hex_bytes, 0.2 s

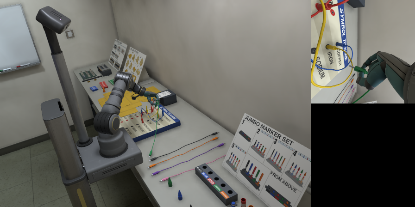R -106 819 1605, 40 70 -59, 83 0 56, 1, tips 13 28 90, 16 46 92, 6 37 53. Base. Camera 981, -6 45 89, 99 14 0

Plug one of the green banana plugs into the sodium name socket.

9877AF80C738733766FFF800800800800800800800800800800800800
